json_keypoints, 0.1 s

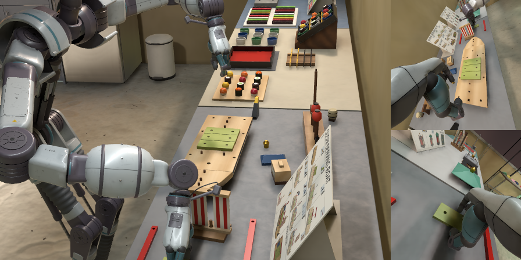R 697 -562 5, 0 0 -100, 8 -100 0, 33, tips 23 21 138, 24 95 139, 8 54 93. L 556 248 254, -2 8 -100, -62 78 7, 34, tips 24 -21 138, 24 -96 140, 9 -55 93. Base. Camera 1179 -1624 1000, -33 83 -45, 94 34 -6
{"right": {"points": [697.2, -562.0, 125.0, 694.6, -535.8, 5.0, 698.9, -588.6, 5.1], "thumb": [23.1, 21.2, 138.1], "index": [23.6, 95.0, 139.3], "middle": [8.4, 54.2, 93.0]}, "left": {"points": [558.0, 238.7, 373.8, 539.2, 269.4, 256.2, 572.8, 227.1, 252.2], "thumb": [23.7, -20.7, 138.4], "index": [23.7, -95.8, 139.8], "middle": [8.6, -54.7, 92.8]}, "base": [0.0, 0.0, 0.000]}

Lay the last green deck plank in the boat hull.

{"right": {"points": [697.3, -562.3, 119.0, 694.9, -539.0, -0.9, 698.6, -585.3, -1.0], "thumb": [24.1, 26.2, 133.0], "index": [24.7, 90.0, 135.3], "middle": [8.4, 54.6, 93.0]}, "left": {"points": [558.2, 238.3, 373.7, 539.5, 268.9, 256.1, 573.0, 226.8, 252.1], "thumb": [23.7, -20.6, 138.4], "index": [23.8, -95.2, 140.3], "middle": [8.6, -54.0, 92.2]}}
